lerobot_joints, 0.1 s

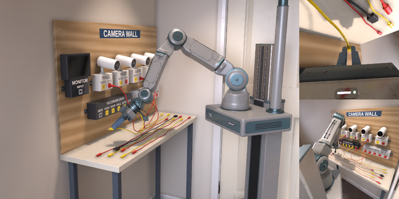R joints 33 53 28 107 19 -26 -40, 704 -105 99, 74 -7 -67, 9 100 0, 11. Torso joints 538. Base. Camera 1076 1418 542, -34 -92 -19, -94 35 0
{"j1.pos": 32.6, "j2.pos": 52.7, "j3.pos": 28.3, "j4.pos": 107.4, "j5.pos": 18.6, "j6.pos": -25.6, "j7.pos": -39.5, "grip.pos": 10, "t1.pos": 538.2, "forward.pos": 0.0, "left.pos": 0.0, "turn_left.pos": 0.0}

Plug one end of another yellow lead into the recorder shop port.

{"j1.pos": 27.9, "j2.pos": 48.0, "j3.pos": 24.1, "j4.pos": 110.5, "j5.pos": 29.9, "j6.pos": -29.2, "j7.pos": -37.7, "grip.pos": 0, "t1.pos": 538.2, "forward.pos": -0.1, "left.pos": 0.0, "turn_left.pos": 0.0}
